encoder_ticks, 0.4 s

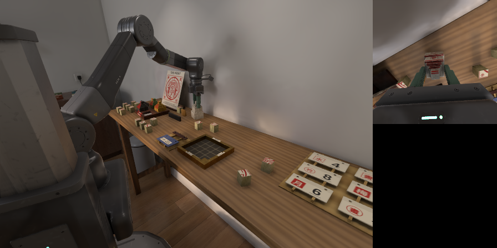R joints 53 57 49 0 73 42, 414 -571 80, 0 0 -100, -100 7 0, 48. Torso joints 404. Base. Camera -484 -179 396, 86 -31 -41, -36 -93 -6
2647,2702,2610,2049,2877,2521,48,404,0,0,2048

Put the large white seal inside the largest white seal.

2648,2726,2623,2050,2843,2520,38,403,0,0,2048
